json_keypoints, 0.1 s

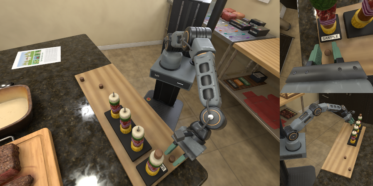R 707 207 61, 62 -35 -70, -49 -87 0, 32. Base. Camera 908 151 552, -62 -27 -74, -45 89 5
{"arm": {"points": [632.9, 248.7, 145.4, 720.2, 229.5, 61.2, 694.5, 184.1, 61.1]}, "base": [0.0, 0.0, 0.000]}

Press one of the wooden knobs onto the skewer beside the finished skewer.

{"arm": {"points": [632.5, 248.6, 127.6, 717.5, 225.4, 43.4, 696.9, 188.6, 43.3]}}
